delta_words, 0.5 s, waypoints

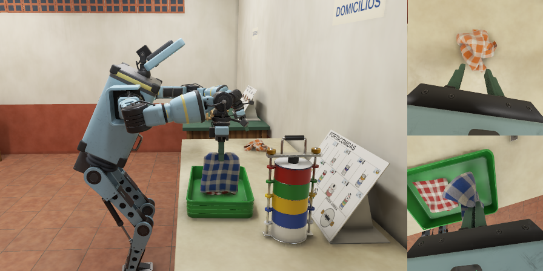R 65 380 1132, 0 100 -9, -2 -9 -100, 4. L 260 449 1899, 38 93 -3, -7 0 -100, 45. Base. Camera 580, 0 25 97, 100 0 0

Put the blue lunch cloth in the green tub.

R down 35 near 41 tipnear 5 close 4 L right 0 B500500500
